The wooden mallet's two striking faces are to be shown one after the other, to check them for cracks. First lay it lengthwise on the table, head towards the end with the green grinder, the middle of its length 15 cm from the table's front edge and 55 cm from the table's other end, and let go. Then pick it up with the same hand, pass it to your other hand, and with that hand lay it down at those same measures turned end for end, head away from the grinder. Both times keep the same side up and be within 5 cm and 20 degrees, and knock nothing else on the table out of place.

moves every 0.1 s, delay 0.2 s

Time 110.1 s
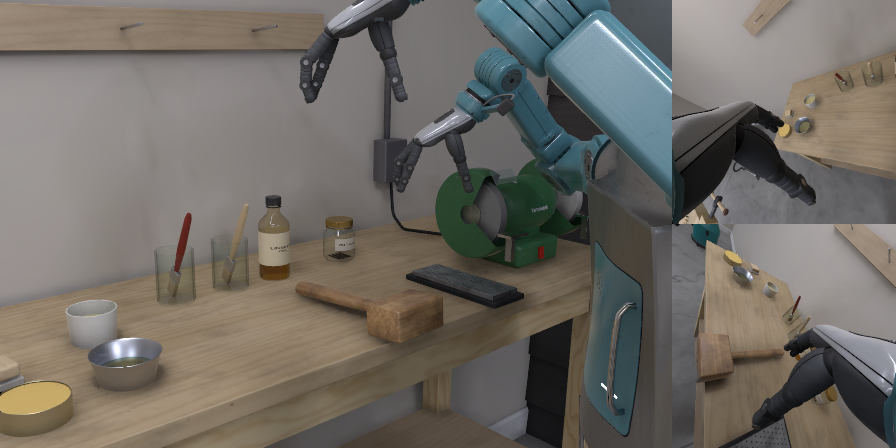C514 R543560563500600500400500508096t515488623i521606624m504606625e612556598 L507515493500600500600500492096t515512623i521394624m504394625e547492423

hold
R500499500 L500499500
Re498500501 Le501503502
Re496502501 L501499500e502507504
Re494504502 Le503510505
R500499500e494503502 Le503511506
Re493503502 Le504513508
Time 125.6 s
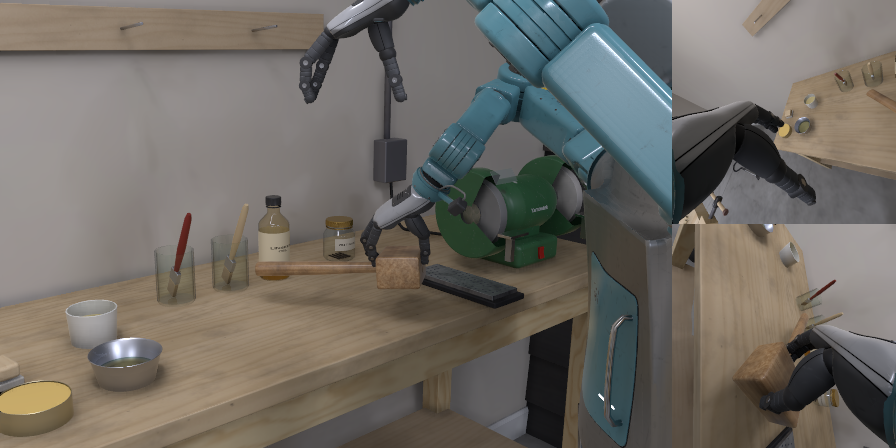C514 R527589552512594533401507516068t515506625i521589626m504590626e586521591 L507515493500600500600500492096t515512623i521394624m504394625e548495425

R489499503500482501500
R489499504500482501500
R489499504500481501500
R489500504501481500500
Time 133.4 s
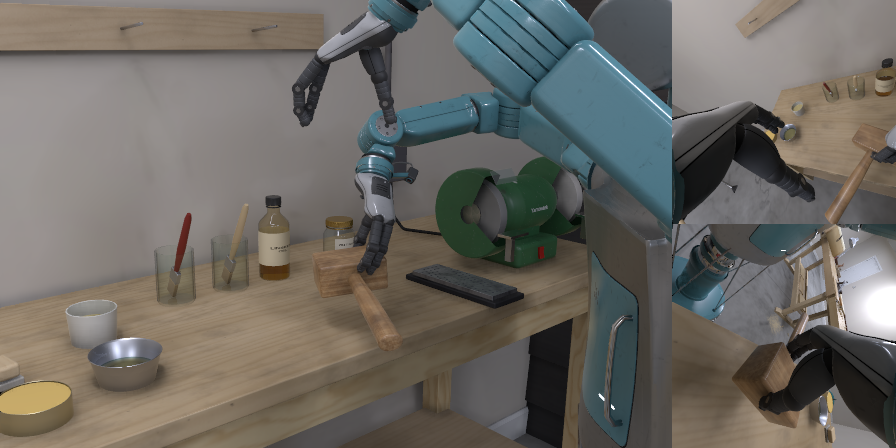C514 R511587544465594498523506403068t516506625i521588625m504589626e585529593 L504524495504598519599499484096t515509624i521397625m504396625e541498415

R498499492500481500500 L491533505516506497500
R498499492499481500500 L492539505516506497500
R497499493499481500500 L491545505516506497500
R496499492500481500500 L491549505516506496500
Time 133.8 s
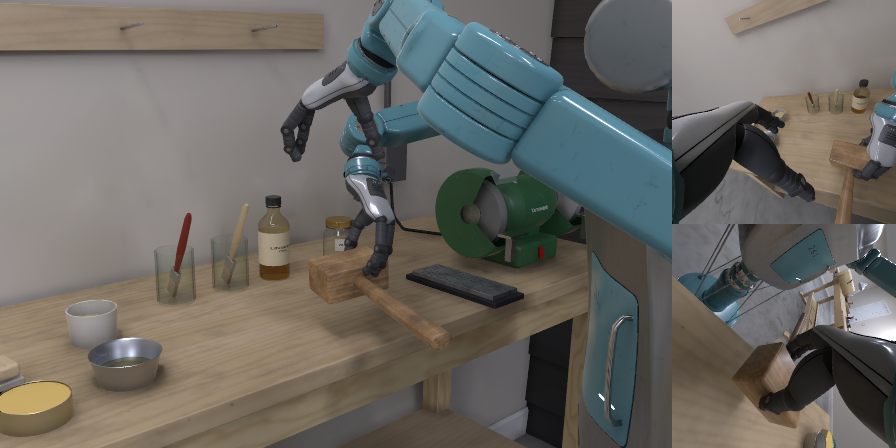C514 R510587541468594488550506414068t516506625i521588625m504589626e577528589 L500537499511591541597499475096t515509624i521397625m504396625e532509404

R496499492500481500500 L492551505516506496500
R497499492499481500500 L492552506516506497500
R497499492499481500500 L493551507516506498500e494546486
R496499491500482500500 L496548509515505497500e496545493
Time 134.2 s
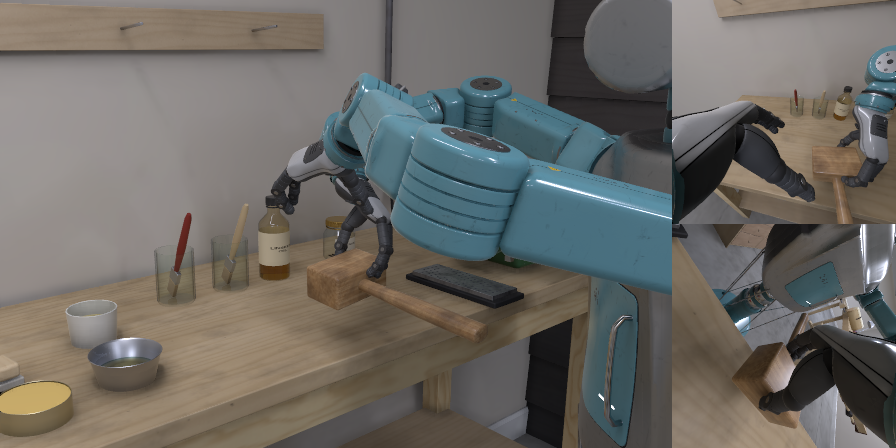C514 R509587537472594479572506431068t516506625i521588625m504589626e568527584 L497557502520578559594501467096t515509624i521397625m504396625e525528394

R496499492500484500500 L499542510514505497500
R497498494500486500500 L501534511512504498500
R498498495499489500500 L502525510510503499500
R499499497 L502513506
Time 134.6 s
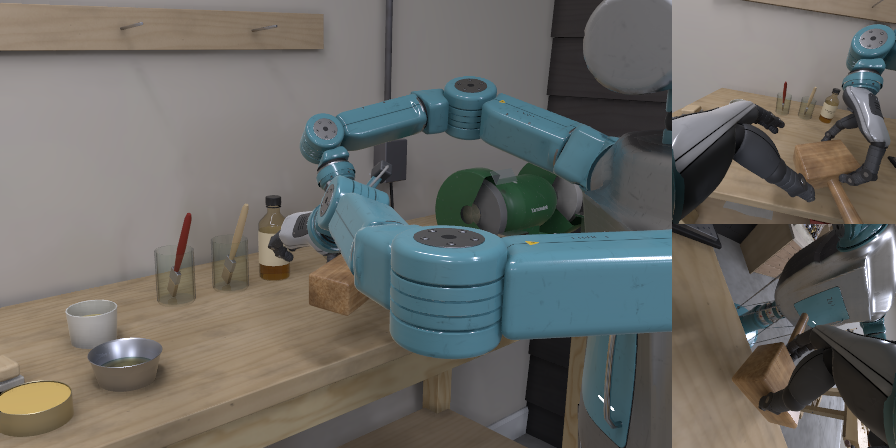C514 R507587533478594473587506452068t516506625i521588625m504589626e560527578 L496576506529563572592505460096t515509624i521397625m504396625e523548391

L500504502
R500499500500500500500
hold
L501501501
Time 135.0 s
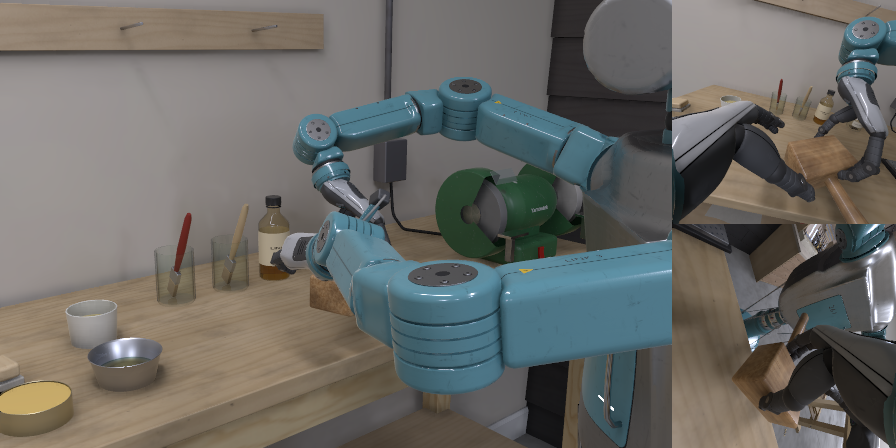C514 R507587532480594471591506458068t516506625i521588625m504589626e557527576 L497581509530558576591507458096t515509624i521397625m504396625e523556392

L502507508500501500500
Rt501541492 L504513516
L506516520500501500500
L507516520t500496500i500503500m500503500
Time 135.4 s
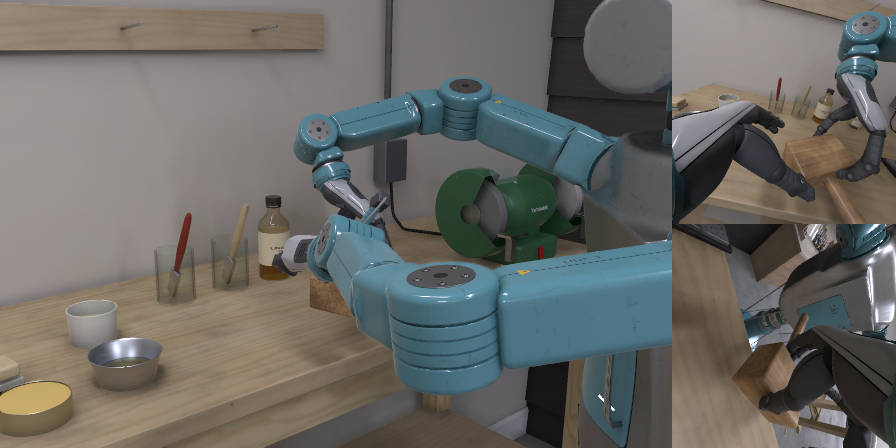C514 R507587532480594471591507458068t516506625i521588625m504589626e557527575 L497583511531558576590507458096t515509624i521397625m504396625e523557393

R501498500 L506514517t500490500i500509500m500508500
L506511514t500487500i500513500m500512500
L503506508t500488500i500512500m500512500
Lt500487500i500512500m500512500
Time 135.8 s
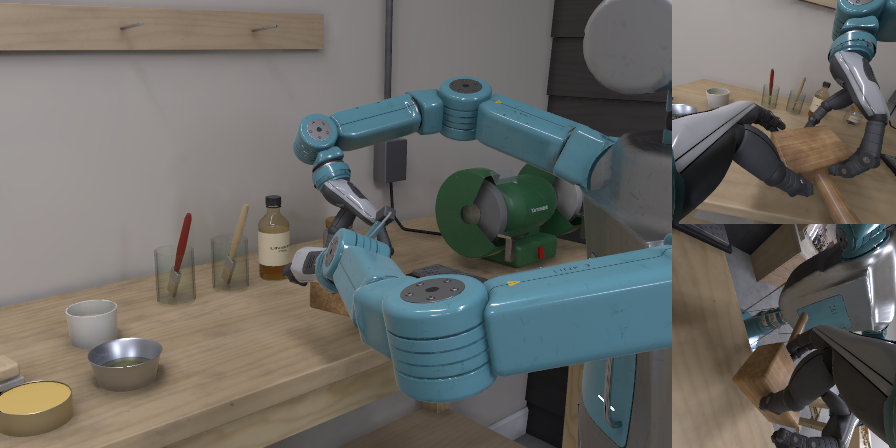C514 R507587532480594471591507458068t515506625i521588625m504589626e557527576 L500589519532558575590507457085t515502624i521404625m504401625e523562400

L500499500t500501500i500512500m500512500
Lt500497500i500501500m500499500
Lt500480500i500508500m500502500
Lt501462496i500516499m500506499
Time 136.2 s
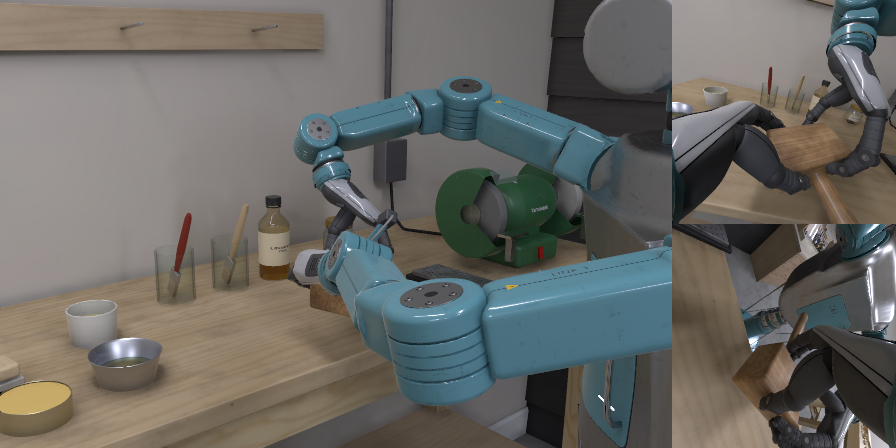C514 R507587532480594471591507458068t515506625i521588625m504589626e557527576 L500590520531558576590506457071t516500624i521414625m504413626e524564402

Lt503454492i499526497m500513498
L500500500
Li499527497m500514498
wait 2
R500500499t502532496i499479498m500488498
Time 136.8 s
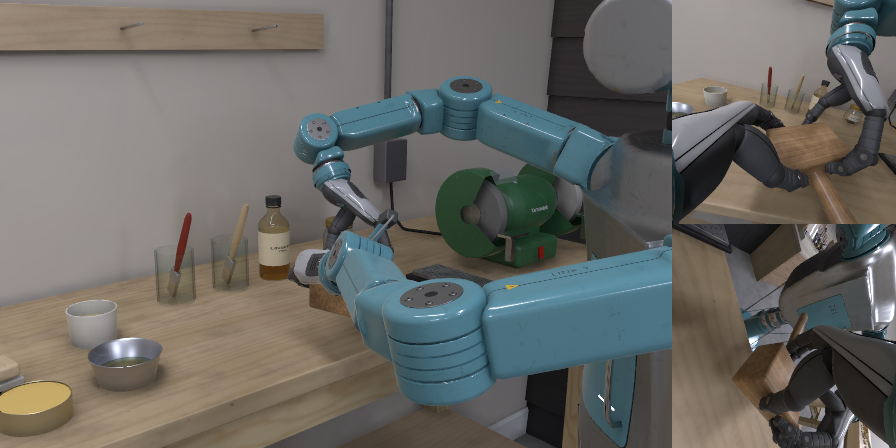C514 R507587532480594471591507458068t515505625i521588625m504588626e557527576 L501590520532557575590506457068t515495624i521412625m504412625e524564402

Rt500511500i500493500m500496500
Rt500499500i500501500m500501500
R501499500t500499500m500502500
Rt500499500i500502500m500502500
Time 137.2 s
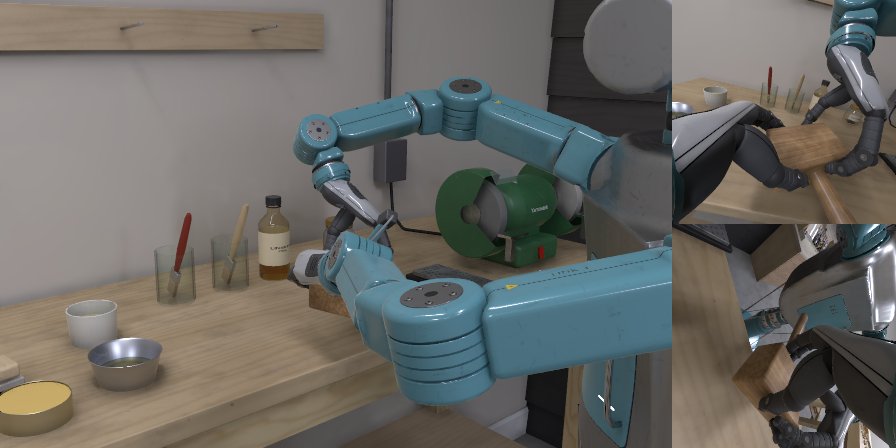C514 R506587532480594471591507458069t515504625i521588625m504589626e557527575 L500590520532558575590506457068t515495624i521412625m504411625e524564402

Rt500499500i500502500m500502500
Rt500495500i500506500m500505500
Rt500493500i500508500m500507500 Lt508458492
Rt500495500i500506500
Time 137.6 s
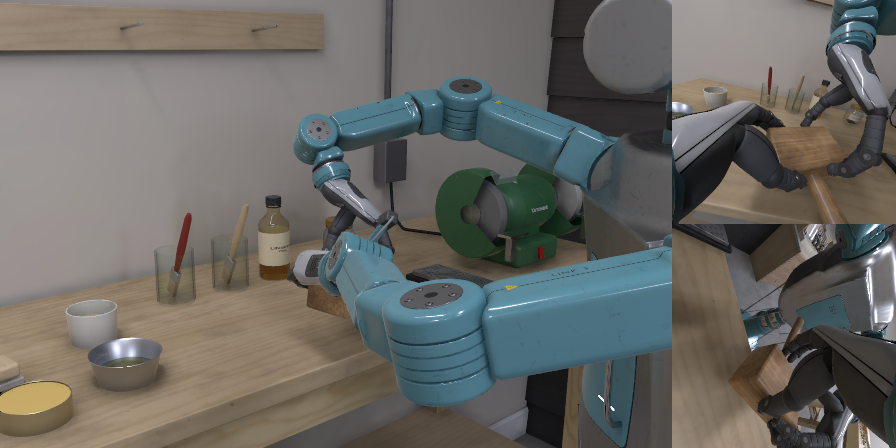C514 R507587532480594471591506458075t515501624i521591625m504591626e557527576 L500590520531558575590507457068t511495624i521412625m504411625e524564402

Ri500502500
R501498501t500497500i500502500m500504499
R503489504t500495499i500505499m500506499
R505478507i500505500 Lt508457491m500515498
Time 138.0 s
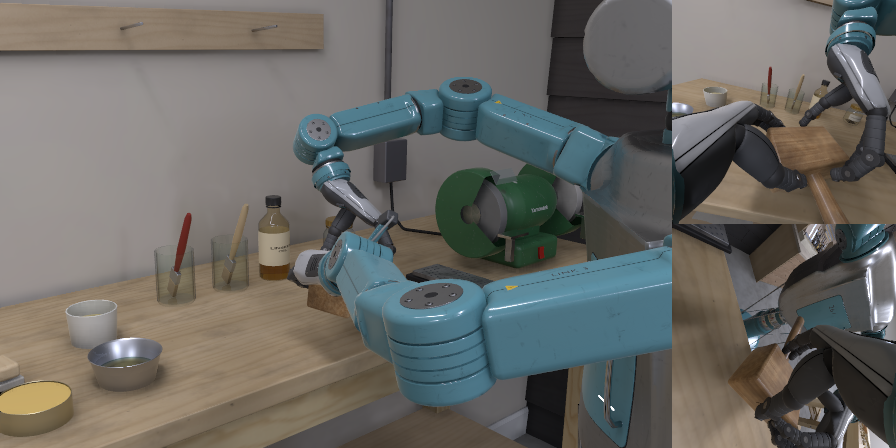C514 R507587532480594471591506458087t515495624i521598626m504598626e557527576 L500590520531558575590507457068t513495624i521412625m504411625e524564402

R507470512m500503500 L497499499501496499500
R509466517t500499500 L493499498500491499500
R511466522 L489500498500487499500
R512467525 L487499498500484500500
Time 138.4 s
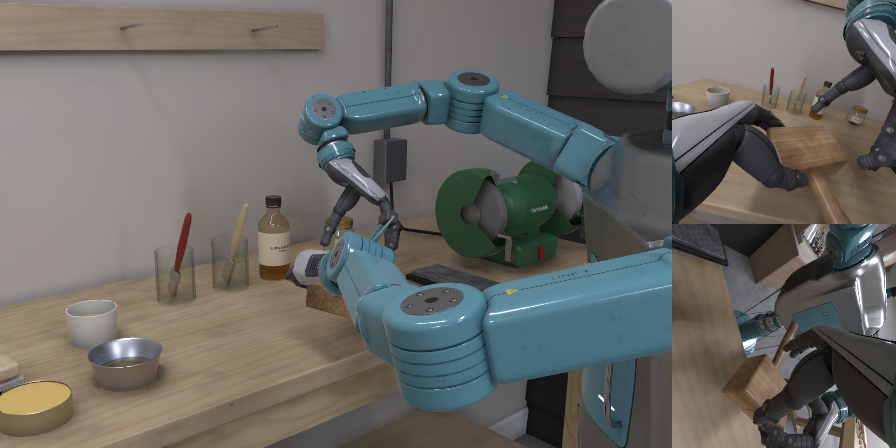C514 R509577536480594471591506458096t515491624i522603625m504603625e560524577 L499590520528557577592507461068t514494624i521412625m504411625e524565402

R511471524 L486499498500483500500
R509477520 L486498498501482499500
R505487512 L486499499501482499500
L486499500500482499500e503503515
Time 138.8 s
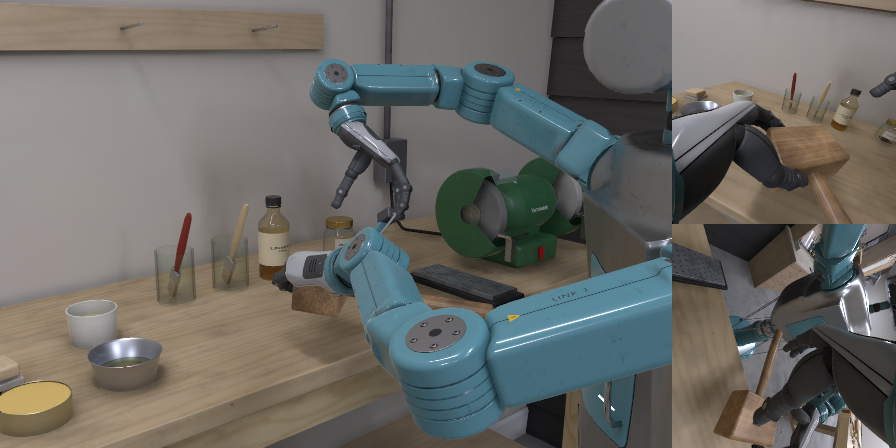C514 R513565545480593471591506458096t515490624i522603625m504603625e567521581 L494590520512558580598507480068t514494624i521412626m504411625e526573404

L487499501500482499500e491470514
L485499500501481500500e486450515
R501500500 L483499498501481500500e491459519
L484500499500481499500e499478523
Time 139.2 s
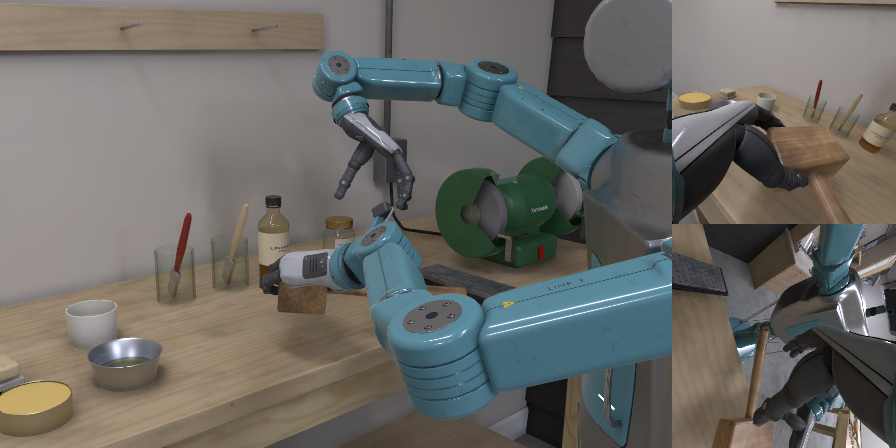C514 R515562548480594471591506458096t515491624i522603625m504603625e568520581 L486590520488558581599507510068t514494624i521412626m504411625e526571410

L485502501500481499500t507458491i499528496e503490526
L485505502501482500500e506496528
L485511502501482500500e508501530
L485517502500482500500e511505533
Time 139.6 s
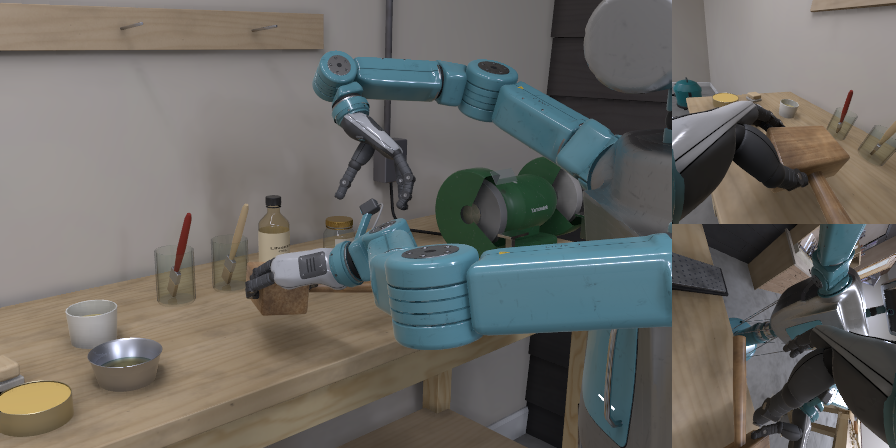C514 R515562548480594471591506458096t515491624i522603625m504603625e568520582 L478591520466557575593507537068t515494624i520412625m503411625e525559420

L487521502500483499500e514508533
L489521502501486500500e515509530
L493520501501490500500
L496518501500495500500
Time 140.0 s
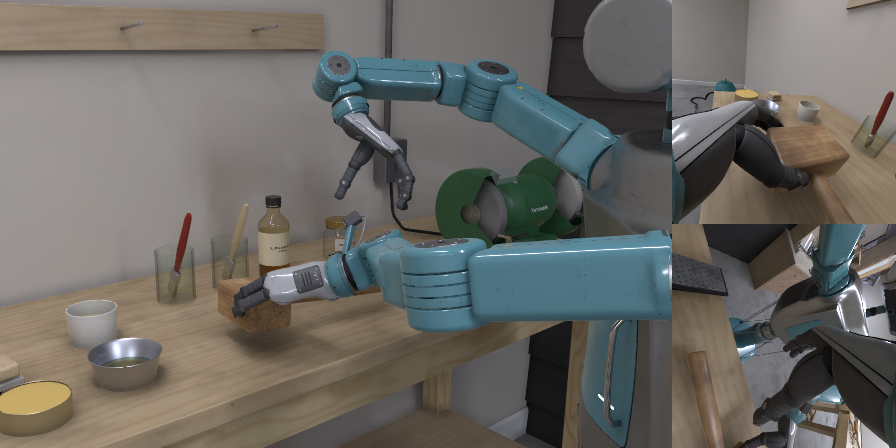C514 R515561548480594471591506458096t515491624i522603625m504603625e568520582 L471599520449558564581507559068t516494624i520412625m503411625e530561434

L498514500500498500500
L500511500
hold
L501501500
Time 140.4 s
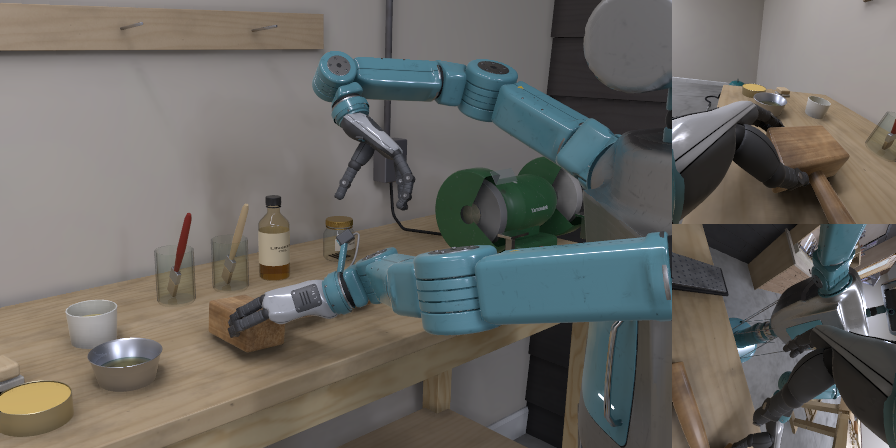C514 R515562548480594471591506458096t515491624i522603625m504603625e568520582 L469606521444557560576507564068t516494624i520412625m503411625e534565441

Lt503458491i500529496
hold
Lt501468495i500522498m501511499
Lt500489500i500507500m500504500
Lt500501500i500499500m500499500
Lt500501500i500499500
Lt500501500i500498500m500498500
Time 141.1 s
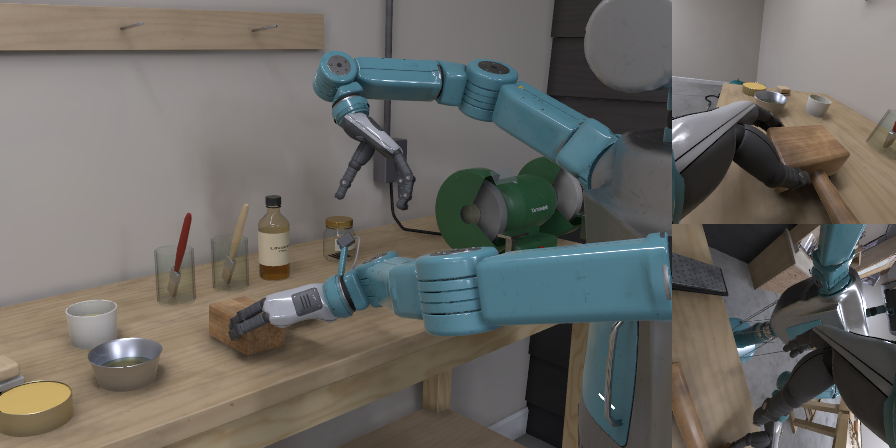C514 R515561548480594471591506458096t515491624i522603625m504603625e568520582 L470607521444557560576507564069t518495624i520411625m503411625e535566441

Lt500501500i500498500m500497500
Lt500505500i500494500m500494500
Lt499511499i500491500m500491500
Lt498508500i501493500m501494500
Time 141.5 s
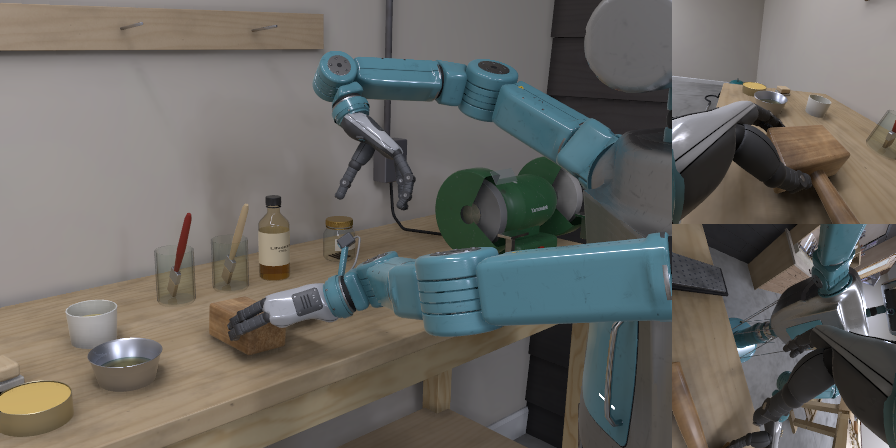C514 R515561548480594471591506458096t515491624i522603625m504603625e568520582 L470607521444557560576507564075t517498624i520408625m503408625e535566441

Lt498503500i501498500m501498500
L501499499t499501500i501499500m501498500
L507493493t499503500i500496500m500495500
L513485485
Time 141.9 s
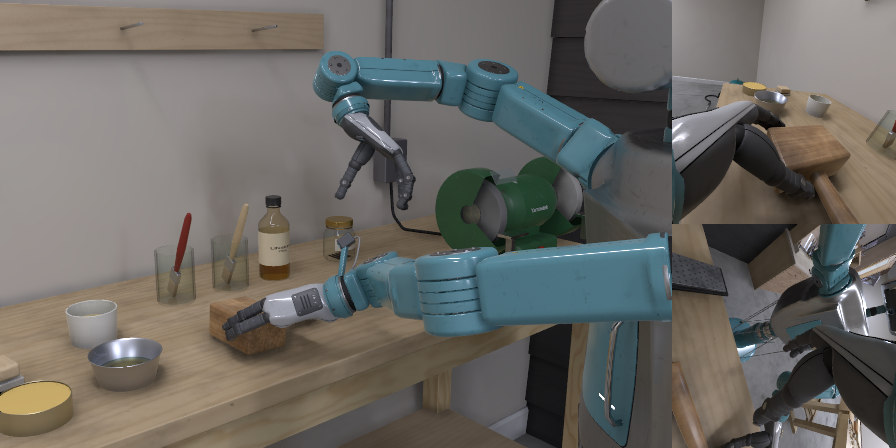C514 R515561548480594471591506458096t515491624i522603625m504603625e568520582 L470607521444557560576507564091t516506624i521401625m504401625e535566441

L518476480m500497500
L520470479
L519465480
L517463482
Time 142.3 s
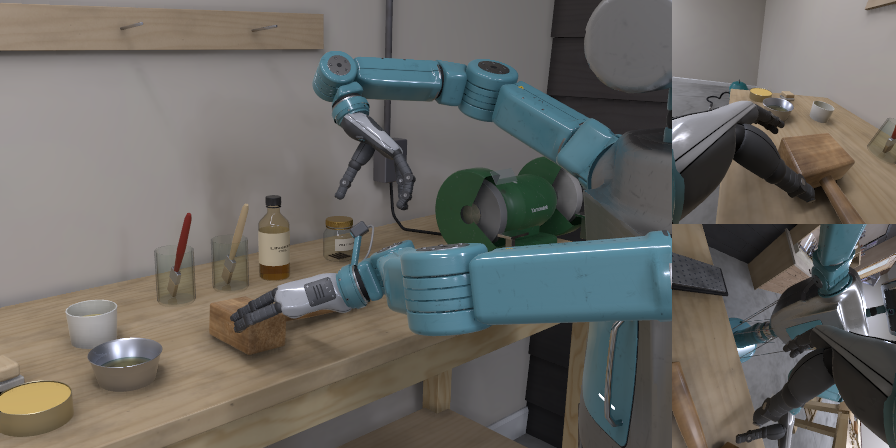C514 R515561548480594471591506458096t515491624i522603625m504603625e568520582 L475601515444557560576507564096t515510624i521396625m504397625e530562433

L514465485
L512470488
L507482493
L502493497
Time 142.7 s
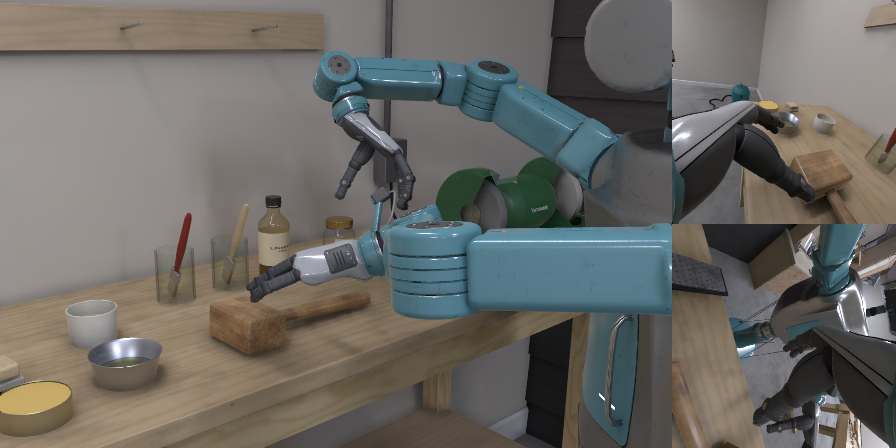C514 R515561548480594471591506458096t515491624i522603625m504603625e568520582 L482585507444557560576507564096t515510624i521397625m504397625e525554424

hold
hold
R500500500
hold
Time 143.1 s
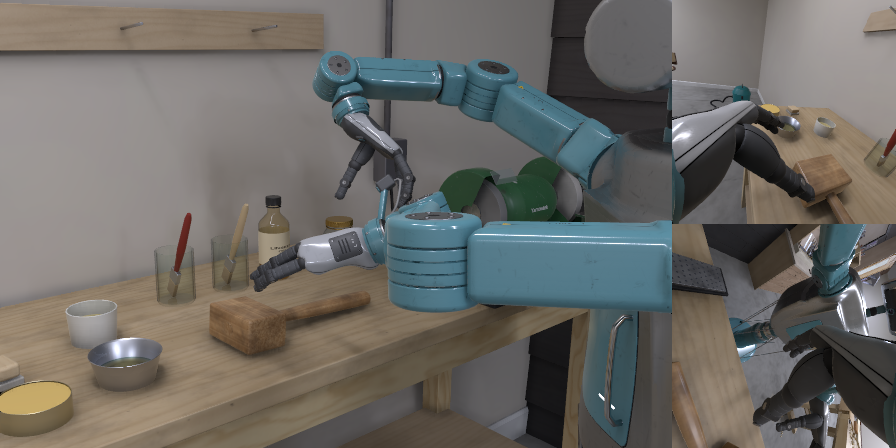C514 R515561548480594471591506458096t515491624i522603625m504603625e568520582 L484581505444557560576507564096t515510624i521397625m504397625e525551422

hold
hold
hold
hold
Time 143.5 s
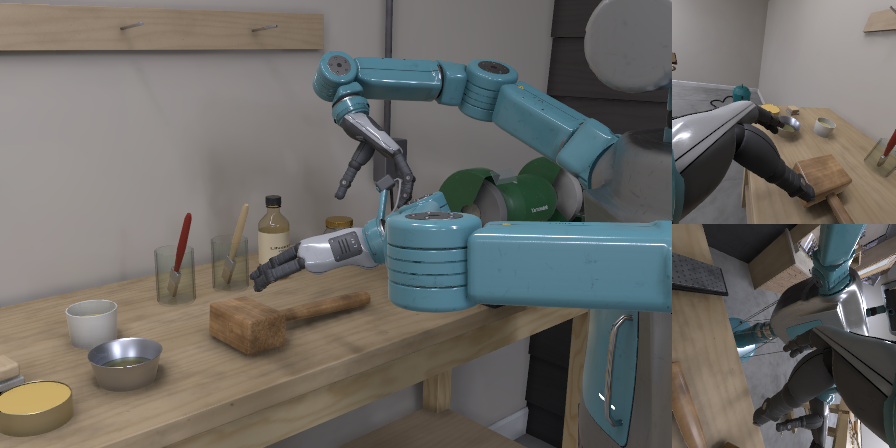C514 R515561548480594471591506458096t515491624i522603625m504603625e568520582 L484581505444557560576507564096t515510624i521397625m504397625e525551422

hold
hold
hold
hold
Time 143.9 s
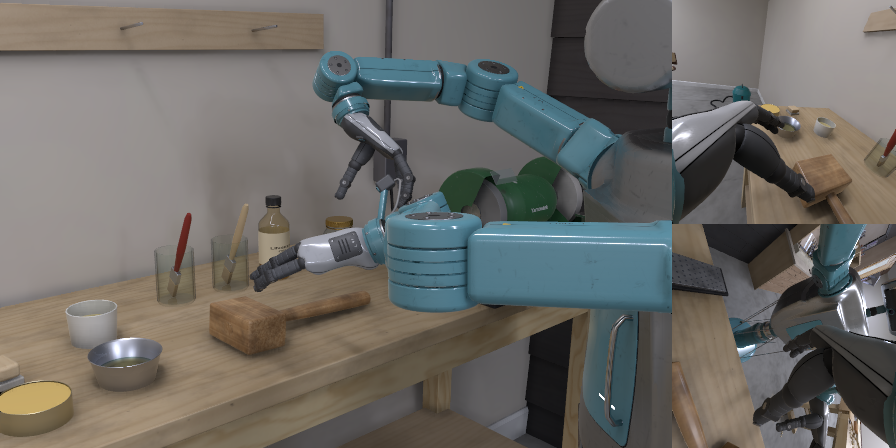C514 R515561548480594471591506458096t515491624i522603625m504603625e568520582 L484581505444557560576507564096t515510624i521397625m504397625e525551422

done
